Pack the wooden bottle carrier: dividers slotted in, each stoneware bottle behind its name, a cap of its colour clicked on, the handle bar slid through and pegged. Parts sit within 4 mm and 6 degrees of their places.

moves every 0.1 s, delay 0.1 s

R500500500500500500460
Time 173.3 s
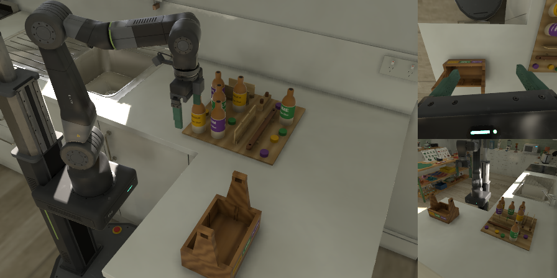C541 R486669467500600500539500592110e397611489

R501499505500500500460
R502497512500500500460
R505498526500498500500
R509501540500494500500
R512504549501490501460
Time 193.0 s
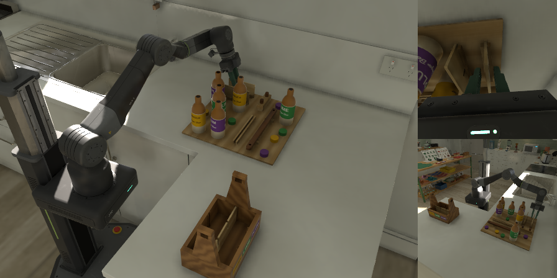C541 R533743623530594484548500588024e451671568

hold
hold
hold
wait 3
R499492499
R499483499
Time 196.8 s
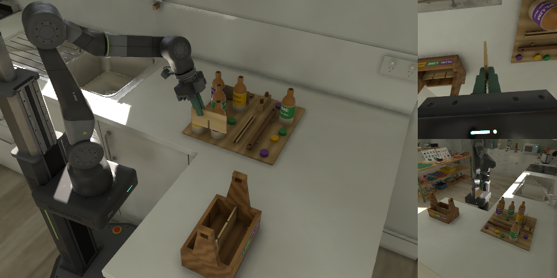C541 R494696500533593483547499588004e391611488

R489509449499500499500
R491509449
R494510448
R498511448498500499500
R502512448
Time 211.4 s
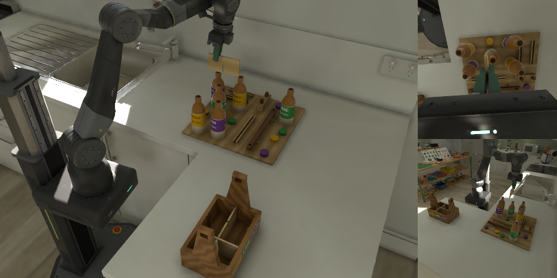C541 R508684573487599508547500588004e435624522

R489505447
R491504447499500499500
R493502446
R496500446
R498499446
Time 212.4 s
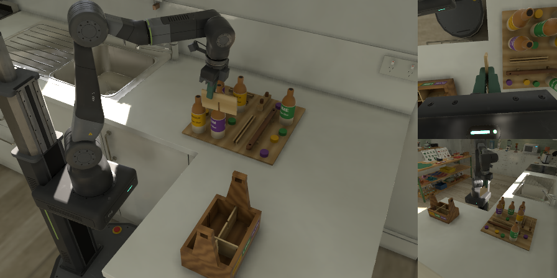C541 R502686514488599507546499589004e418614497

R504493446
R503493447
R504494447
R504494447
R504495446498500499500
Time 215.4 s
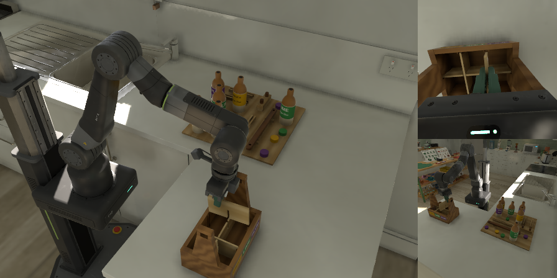C541 R508721429491599505545500589004e442624471

R498507501
R499508500
R499507500
R498505501
R497502502
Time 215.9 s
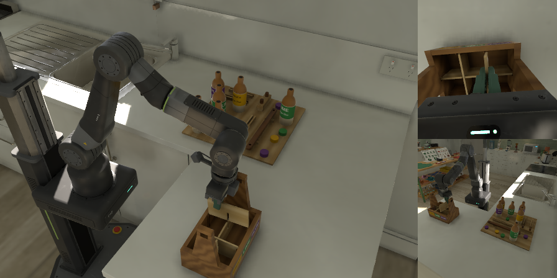C541 R507725429491599505545500589004e443624471

R497501501
R498502500
R499503500501500501500
R500504500502500503500
R501508500502500504500
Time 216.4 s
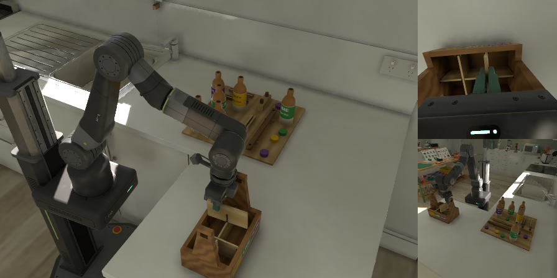C541 R507726429491600505545500589004e443624470

R501512500502500504500
R501516500501500503500
R500519500501500502500
R499522500
R499523500
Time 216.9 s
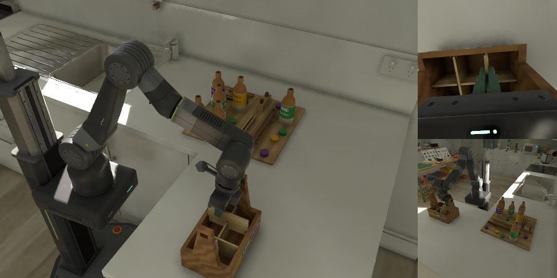C541 R508734429484598508545500589004e450629468

R499520500
R499513501
R499506501
hold
hold
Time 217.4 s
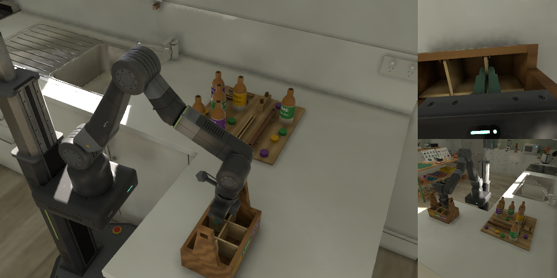C541 R508743429484598508545500589004e454632466

R500501500500500499512
R500500500
hold
hold
hold
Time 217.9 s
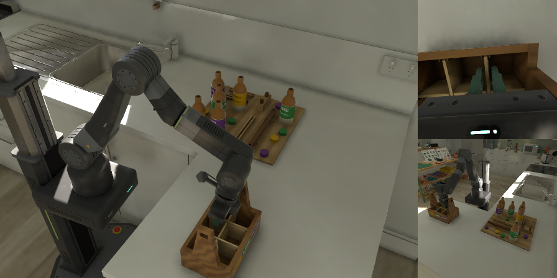C541 R508743429484598508545500589016e454632466

hold
hold
hold
R499491501
R498482501
R495476499
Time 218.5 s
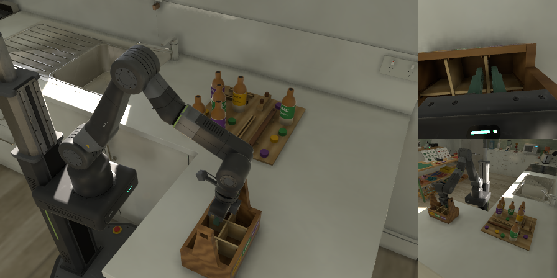C541 R508742429485598508545499589016e453631466

R490473498500500500532
R478470500499500499500
R468468504
R468467516498501497500
R476468529498501496500
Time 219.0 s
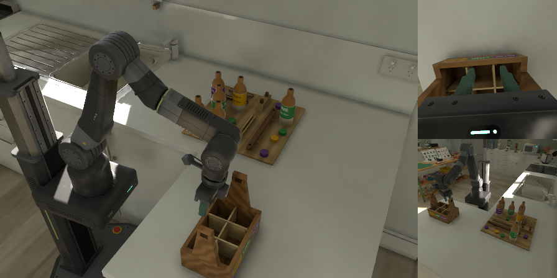C541 R497725430487599507546500589048e440623470

R486471540498501495500
R496476545497501495500
R502480548497501496500
R505482549498501496500
R507484550499502497500
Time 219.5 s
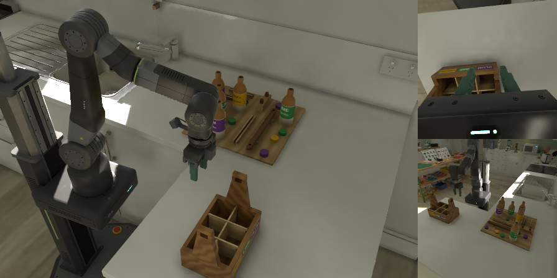C541 R493712450495600502547501588048e420614483

R508485550500502498500
R509487551
R510488551501501500500
R510490552501502500500
R509492552501502501500
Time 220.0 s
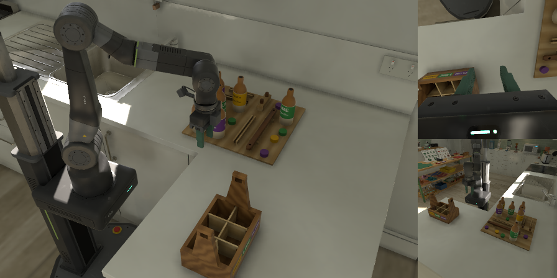C541 R498704478499600500550501587048e413613490

R510494552
R510496552502502501500
R509497553
R509498553501501500500
R509500552500501499500
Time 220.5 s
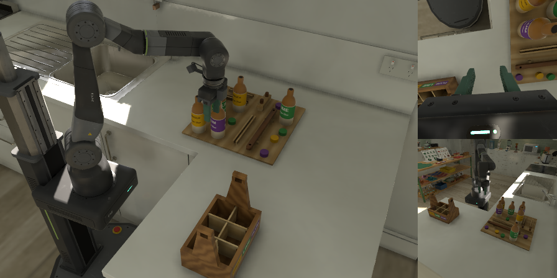C541 R504701510497600501553500585048e417614496

R508502552500502498500
R508504552
R507506550500501499500
R506509544
R505510536500500499500
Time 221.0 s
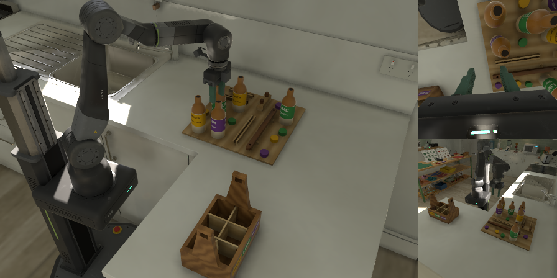C541 R509703538499600500555501584048e425617507

R503510523
R500508512
R500504504
hold
hold
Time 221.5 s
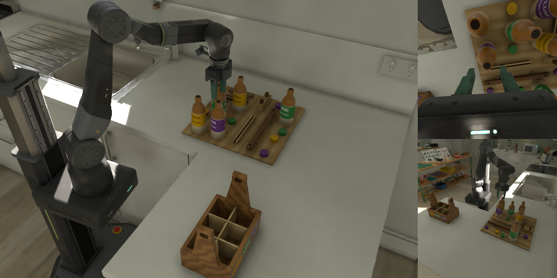C541 R510707547500600500555500584048e429619513

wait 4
R499499498
hold
hold
R499500499
hold
R499502499
R499507499
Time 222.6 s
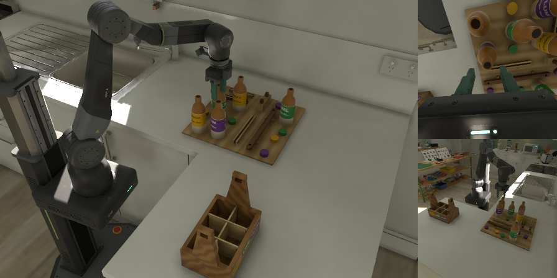C541 R510707547500600500555500584048e429619512

R499514499
R499521499
R499523499
R500519500
R499513500
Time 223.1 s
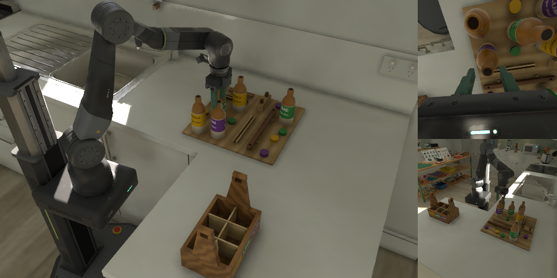C541 R510716547500600500555500584048e432621514

R499509499
R499506499
hold
hold
R499499499500501500460
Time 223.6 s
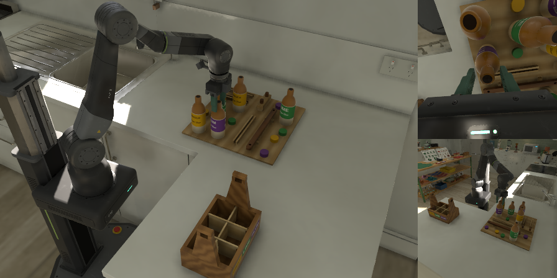C541 R510721547500600500555500584048e433622515

R499499499500501500460
R499499499500500500460
hold
R499499499500500500463
hold
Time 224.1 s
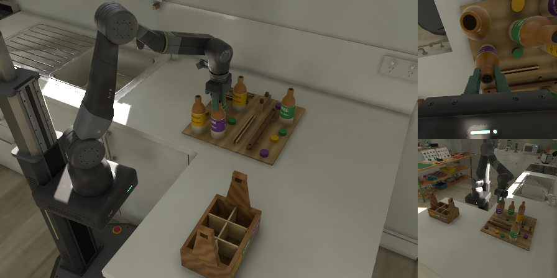C541 R510721547500600500555500583025e433622515

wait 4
R499492498
R499485494
R496476480
R493471467
R492471458
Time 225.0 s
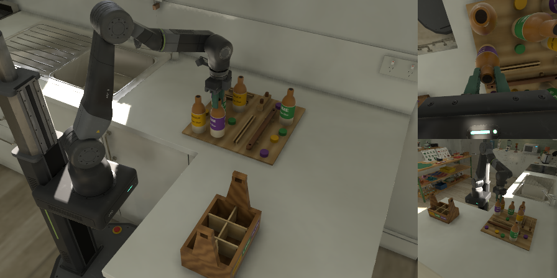C541 R509714541500600500555501583025e431620512

R492474454
R492478452
R492480451
R492481450500501500500
R491482450500503500500
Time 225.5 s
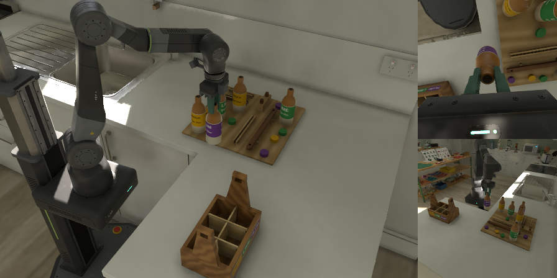C541 R505703516500600500555500583025e420615500

R491483449500505499500
R491484449500507499500
R492485449500508500500
R493487449499509500500
R493487448499509500500
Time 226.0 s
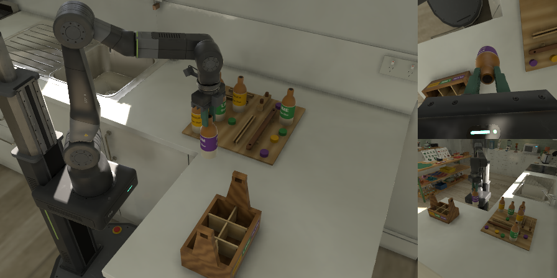C541 R501695488500600501565499576025e411612492

R493488448500509500500
R495489448500508500500
R497489448499508500500
R500490447499509500500
R502492447500509500500
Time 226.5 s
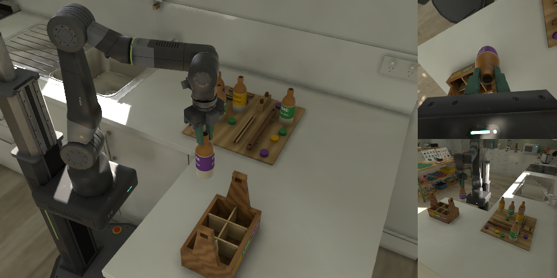C541 R498690462500600500575500566025e411612488

R506494448500508500500
R512496450499507500500
R523501456499505500500
R533506463500503499500
R540511476
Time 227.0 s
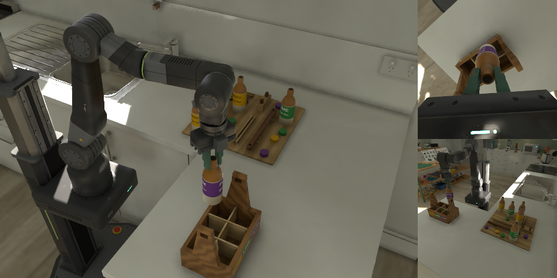C541 R505689433500600500584500555025e424616479

R542513488
R537514497
R529513502
R518510504
R508506503
